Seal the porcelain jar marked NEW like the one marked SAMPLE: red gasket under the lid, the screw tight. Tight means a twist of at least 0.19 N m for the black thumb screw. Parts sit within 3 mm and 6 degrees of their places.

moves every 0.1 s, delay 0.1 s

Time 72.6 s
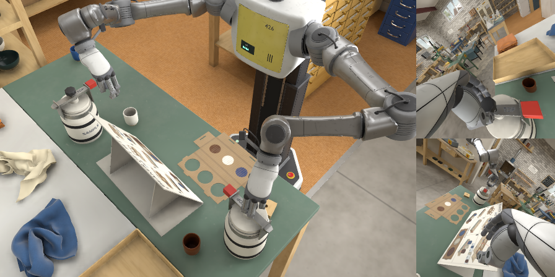C551 R418715482501600500562499422035t514526634i525577636m507576636r489543571e417702577 L532734381500600499534501594031t515474634i526426635m507426635r489453560e631682418

L501502501
L500500500
L501501500
L501502501
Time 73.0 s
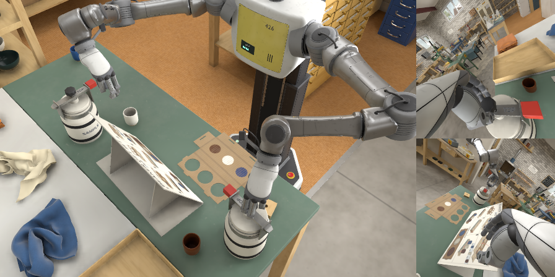C551 R418715482501600500562499422035t514526634i525577636m507576636r489543571e417702577 L532734381500600499534501594031t515474634i526426635m507426635r489453560e631682418

hold
L501503501
hold
L501503501
L499502500
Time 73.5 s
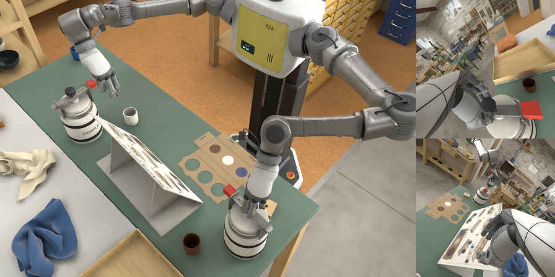C551 R418715482501600500562499422035t514526634i525577636m507576636r489543571e417702577 L532734381500600499534501594031t515474634i526426635m507426635r489453560e631682418

hold
L500501500
L499499501
L499500501
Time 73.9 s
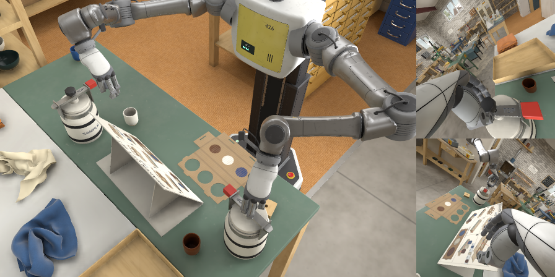C551 R418715481501600500562499422035t514526634i525577636m507576636r489543571e417702577 L531733381500600499534501594031t515474634i526426635m507426635r489453560e630682418

L499500501
L499499501
L499499502
L500501502
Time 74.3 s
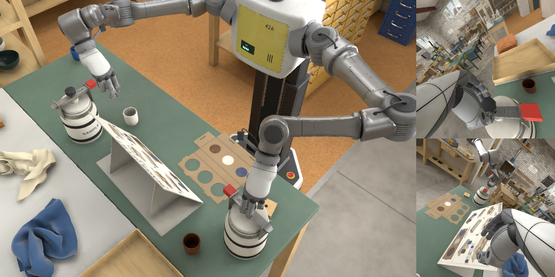C551 R418715482501600500562499422035t514526634i525577636m507576636r489543571e417702577 L531733381500600499534501594031t515474634i526426635m507426635r489453560e630682417

L500502502
L501502502
L501502501
L501503501
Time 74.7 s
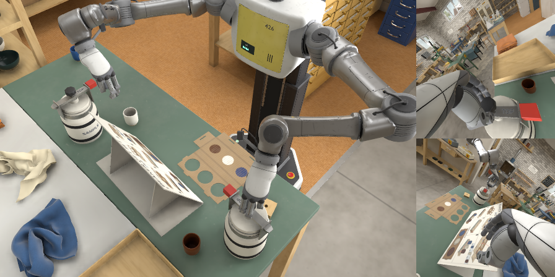C551 R418715482501600500562499422035t514526634i525577636m507576636r489543571e417702577 L531734381500600499534501594031t515474634i526426635m507426635r489453560e630682417

hold
L502502501
L501501502
L500500503
